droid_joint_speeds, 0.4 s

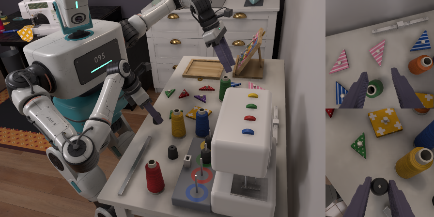R joints 68 12 -72 128 -119 97 45, 309 71 65, 20 36 -91, 87 -49 0, 34. L joints 139 72 -122 118 -92 82 56, 469 362 181, 41 9 -91, 21 -98 0, 46. Torso joints 274. Base. Camera 900 -585 703, -53 63 -56, 80 59 -11

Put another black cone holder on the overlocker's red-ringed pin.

[0.12, 0.42, 0.37, -0.10, 0.28, 0.06, -0.12, 0.78, 0.00, 0.00, 0.00, 0.00, 0.00, 0.00, 0.00, 0.64, 0.000, 0.000, 0.000, 0.000]
